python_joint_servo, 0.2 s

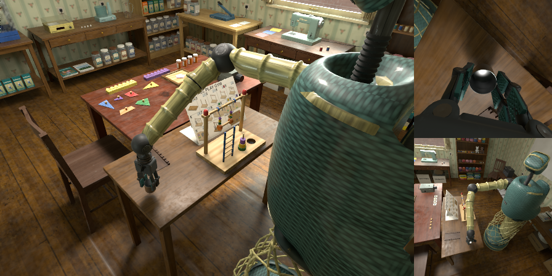R joints 92 -4 54 82 98 54 -30, 670 234 83, 0 1 -100, 92 40 1, 49. Torso joints 804. Base. Camera -88 604 977, 56 -55 -62, -70 -72 0
arm.servo_j([1.612, -0.074, 0.936, 1.439, 1.715, 0.939, -0.528])
arm.gripper.move(0.049)
torso.move(0.804)
base.move(0.000, 0.000, 0.000)

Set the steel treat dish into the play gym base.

arm.servo_j([1.682, -0.016, 0.961, 1.530, 1.739, 0.970, -0.537])
arm.gripper.move(0.039)
